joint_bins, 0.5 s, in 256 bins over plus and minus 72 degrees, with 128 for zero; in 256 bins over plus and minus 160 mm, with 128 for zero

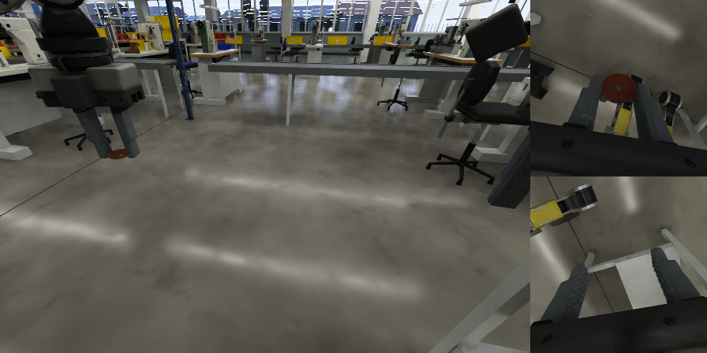R joints 157 46 -121 119 -43 90 157, 299 -179 146, 0 0 -100, 99 -11 0, 66. L joints 145 58 -124 101 119 -99 49, 395 307 122, 0 0 -100, 21 -98 0, 34. Torso joints 237. Base. Head 11 33. Camera 127 17 280, 82 16 -55, 19 -98 0

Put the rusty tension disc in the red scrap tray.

128 128 128 128 128 128 128 153 128 128 128 128 128 128 128 67 128 151 126 108 128 128
